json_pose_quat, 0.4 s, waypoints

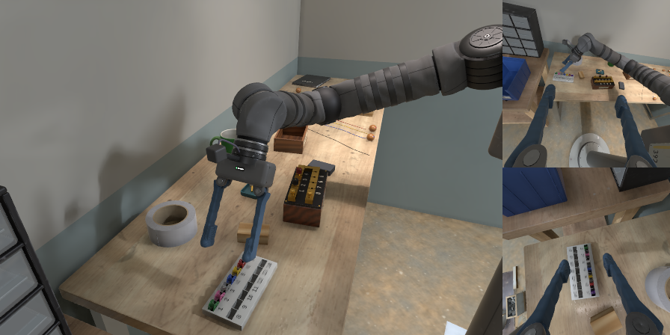R 677 -264 107, 44 30 -85, 55 -83 0, 70. L 355 2 412, 38 -74 -55, -87 -49 5, 124. Camera 863 156 527, -43 -76 -49, -87 50 -2
{"right": {"position": [0.677, -0.264, 0.107], "rotation": [0.082, -0.920, -0.276, -0.265], "gripper": 0.070}, "left": {"position": [0.355, 0.002, 0.412], "rotation": [0.259, 0.766, -0.434, 0.397], "gripper": 0.124}}

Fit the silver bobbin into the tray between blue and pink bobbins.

{"right": {"position": [0.654, -0.279, 0.152], "rotation": [0.084, -0.920, -0.277, -0.263]}}
